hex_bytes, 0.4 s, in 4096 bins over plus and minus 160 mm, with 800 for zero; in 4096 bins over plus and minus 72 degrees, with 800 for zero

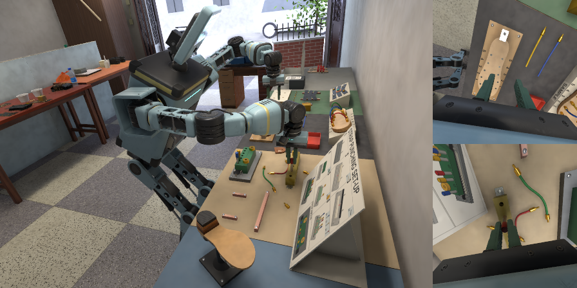R 230 578 871, 1 100 0, -93 1 37, 12. L 258 490 1373, 1 100 0, 97 0 -24, 43. Base. Camera 1443, -6 47 88, 99 12 0

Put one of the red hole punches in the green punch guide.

78BA255A3806801801EA18008008008008008009C5800800800
